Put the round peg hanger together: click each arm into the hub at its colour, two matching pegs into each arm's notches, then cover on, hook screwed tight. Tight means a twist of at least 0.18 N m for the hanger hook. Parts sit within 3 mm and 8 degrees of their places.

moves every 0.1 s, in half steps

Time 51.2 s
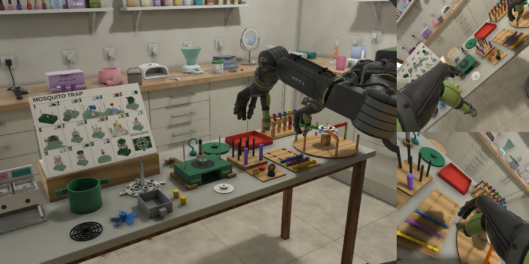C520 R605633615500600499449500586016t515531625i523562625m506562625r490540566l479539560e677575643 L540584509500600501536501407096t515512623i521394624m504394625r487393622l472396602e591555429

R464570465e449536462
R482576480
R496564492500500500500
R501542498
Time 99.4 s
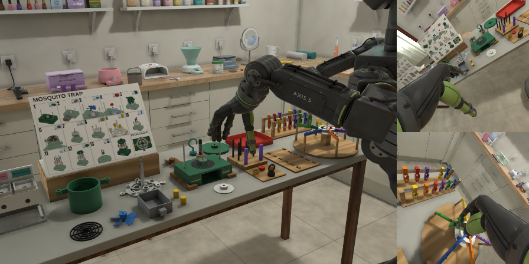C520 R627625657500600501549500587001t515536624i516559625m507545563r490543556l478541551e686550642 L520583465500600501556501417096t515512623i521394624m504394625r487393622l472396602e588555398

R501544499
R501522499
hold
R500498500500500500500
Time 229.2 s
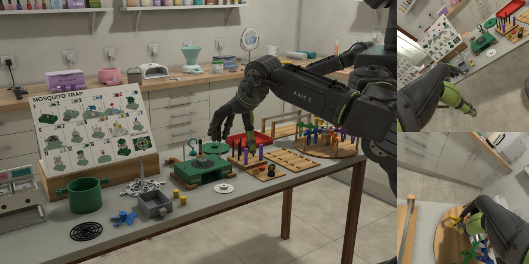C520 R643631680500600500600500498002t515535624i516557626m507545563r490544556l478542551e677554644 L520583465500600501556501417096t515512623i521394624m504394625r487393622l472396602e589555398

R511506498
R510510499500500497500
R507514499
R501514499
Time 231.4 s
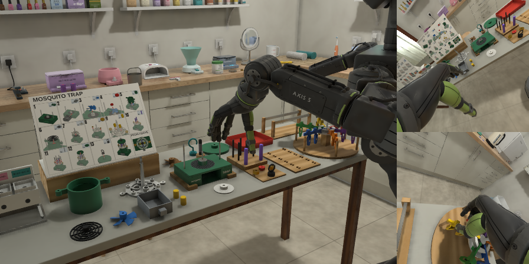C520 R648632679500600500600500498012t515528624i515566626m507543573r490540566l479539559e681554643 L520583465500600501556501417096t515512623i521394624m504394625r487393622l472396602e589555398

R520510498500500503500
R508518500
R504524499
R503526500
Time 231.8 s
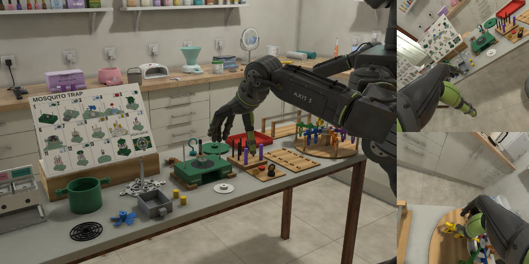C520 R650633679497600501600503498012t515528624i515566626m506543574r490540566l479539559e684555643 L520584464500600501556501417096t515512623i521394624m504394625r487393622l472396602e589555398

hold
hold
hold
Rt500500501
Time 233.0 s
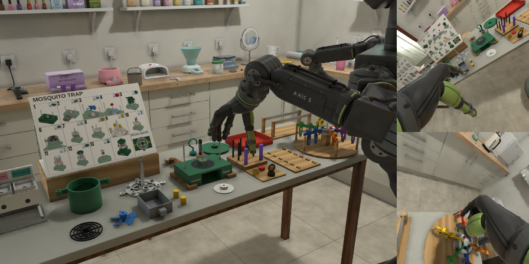C520 R651607678499600500600501498011t515529624i515566626m506543574r490540566l479539559e689547641 L521583465500600501556501417096t515512623i521394624m504394625r487393622l472396602e588555398

R499416501e495432491
R501432501e495444491
R500454500e493460493
R500476500e496478496
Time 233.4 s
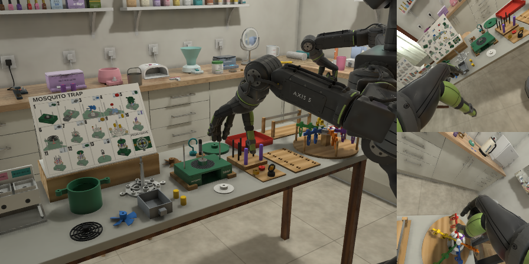C520 R650593679500600500600500498011t515529624i515566626m506543574r490540566l479539559e688535639 L521583465500600501556501417096t515512623i521394624m504394625r487393622l472396602e588555398

hold
hold
hold
hold
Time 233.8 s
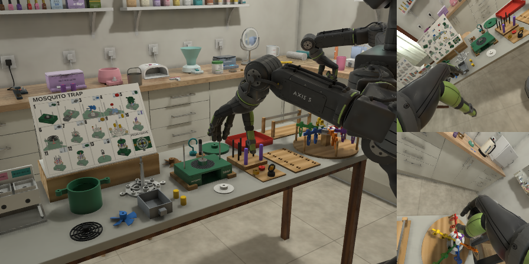C520 R650592679500600500600500498011t515529624i515566626m506543574r490540566l479539559e688534639 L521583465500600501556501417096t515512623i521394624m504394625r487393622l472396602e588555398

hold
hold
R499500499
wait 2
R500498500
B500501500
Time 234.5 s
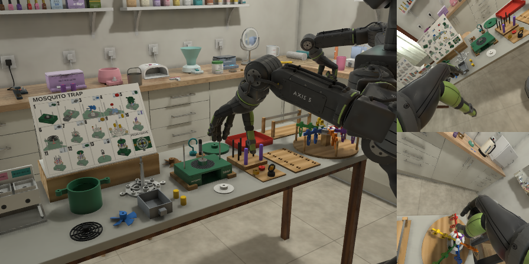C520 R650592679500600500600500498011t515529624i515566626m506543574r490540566l479539559e688534639 L521583465500600501556501417096t515512623i521394624m504394625r487393622l472396602e589555398

B504507502
B510519507
B516532511
B521543515
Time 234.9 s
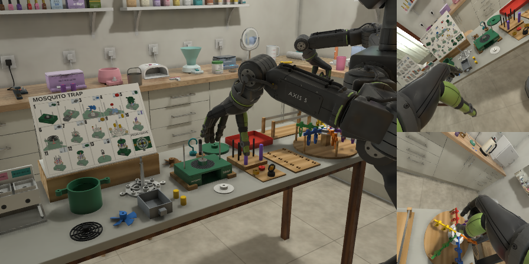C520 R638592674499600500600501500011t515529624i515566626m506543574r490540566l479539559e678534636 L513583457499600500558501419096t515512623i521394624m504394625r487393622l472396602e583555393

B524550517
B526553518
B526553518
R507502505 B523548517
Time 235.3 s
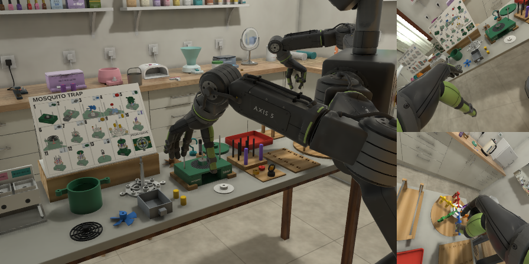C520 R605592660500600500600500506011t515529624i515566626m506543574r490540566l479539559e650534626 L493584437500600501562501422096t515512623i521394624m504394625r487393622l472396602e568555378

B519539514
B514528510
B508516505
hold
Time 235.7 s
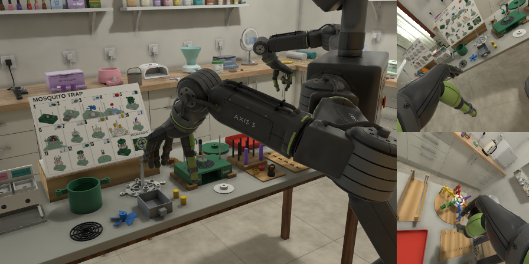C520 R591592654500600500600500508011t515529624i515566626m506543574r490540566l479539559e634534619 L484584427500600501564501423096t515512623i521394624m504394625r487393622l472396602e560555368

hold
hold
hold
hold
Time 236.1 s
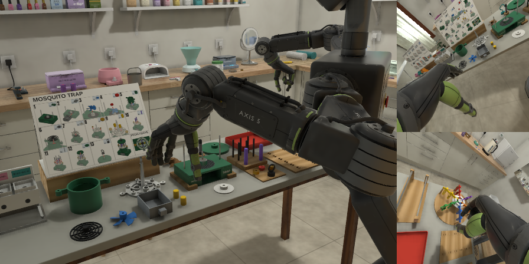C520 R593592655500600500600500508011t515529624i515566626m506543574r490540566l479539559e634534619 L486583429499600500564501423096t515512623i521394624m504394625r487393622l472396602e560555369

hold
hold
hold
hold
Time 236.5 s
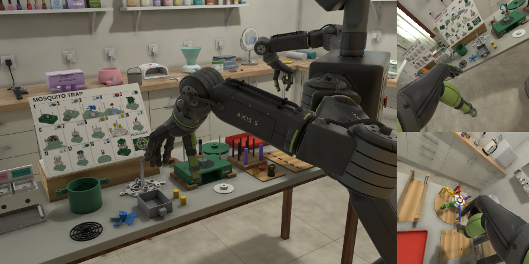C520 R592592654500600500600500508011t515529624i515566626m506543574r490540566l479539559e633534619 L485583428500600501564501423096t515512623i521394624m504394625r487393622l472396602e560555368

hold
R500502500 L500502500
R499514498e500516500 L499514498e500516500
R500530500e500532500 L502532499e500534500
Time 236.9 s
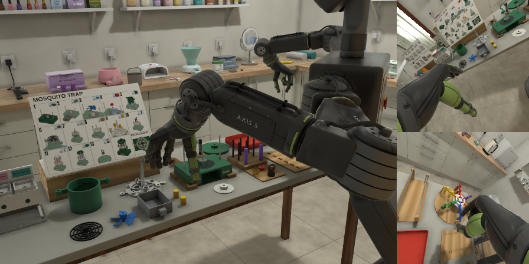C520 R592594654500600500600500508011t515529624i515566626m506543574r490540566l479539559e633535619 L485586428500600501564501423096t515512623i521394624m504394625r487393622l472396602e560556368

R502544499e500544500 L502544499e502542499
R502552499e500546500 L502550499e503542500
R502550499e500546500 L500550500e502544499
R500544500e500546500 L500546500e500546500
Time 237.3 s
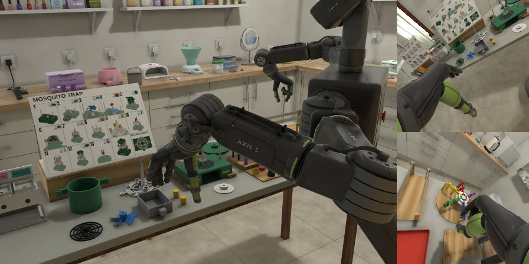C520 R592605654500600500600500508011t515529624i515566626m506543574r490540566l479539559e633545619 L485597428500600501564501423096t515512623i521394624m504394625r487393622l472396602e560565368

R500542500e500546500 L500544500e500546500
R500542500e500546500 L500542500e500546500
R500538500e502544499 L500536500e497546500
R500526500e502536499 L500526500e496542501
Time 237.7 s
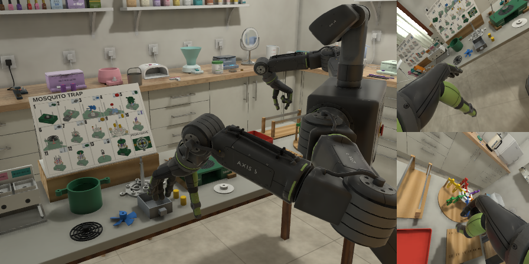C520 R592614654500600500600500508011t515529624i515566626m506543574r490540566l479539559e633555619 L485606428500600501564501423096t515512623i521394624m504394625r487393622l472396602e560575368

R500510500
hold
hold
hold
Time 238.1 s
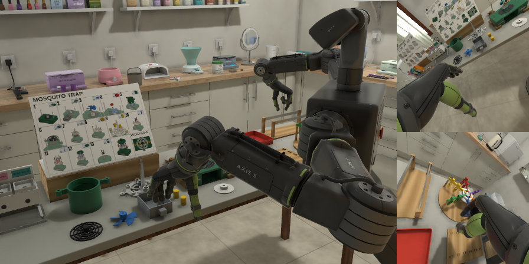C520 R592615654500600500600500508011t515529624i515566626m506543574r490540566l479539559e633557619 L485606428500600501564501423096t515512623i521394624m504394625r487393622l472396602e560578368

hold
hold
Rt500495501i500505501m500500504r500500501
Rt500483502i500518502m499505522r500498512l500499504
Rt500470501i503530501m498527543r498508538l500501526
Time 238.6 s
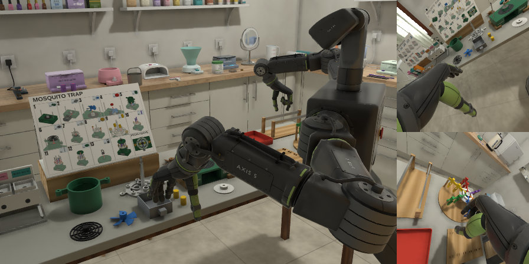C520 R592615654500600500600500508028t515518626i516578628m505544589r490538574l479538562e633557619 L485606428500600501564501423096t515512623i521394624m504394625r487393622l472396602e560578368

Rt500466498i503529498m498552544r497539553l497524546
Rt500475496i502521496m499551526r495565540l492559539
Rt500487497i503510497m500534508r499550518l491563515
Rm500518500r501525501l496540496
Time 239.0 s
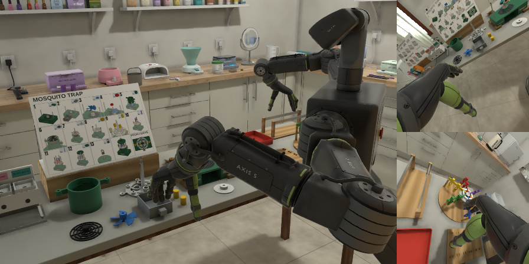C520 R592615654500600500600500508096t515488623i519602625m504600626r487597624l471596606e633557619 L485606428500600501564501423096t515512623i521394624m504394625r487393622l472396602e560578368

Rr501512498l500514494
Rl501505498
R498500497500498500500t500508502i501494500m500491500r500495499l501496502
R492500489500490500500t500512502i501491500m500488500r500489499l501492504
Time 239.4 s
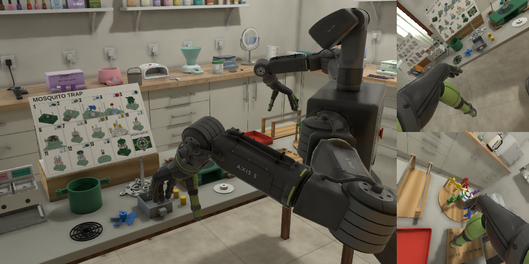C520 R592615654500600500600500510093t515492624i521598626m504601625r487600622l472600605e633557619 L485606428500600501564501423096t515512623i521394624m504394625r487393622l472396602e560578368

R482498476500476500500t500515501i500490500m500488500r500489500l500490505
R467498455500458500500t500511500i500491499m500488500r500489500l500488503 L500500500
R452498434500438500500t500509500i500489500m500488500r500488500l500488502
R435498414500420500500t500511500i500489500m500488500r500488500l500494501
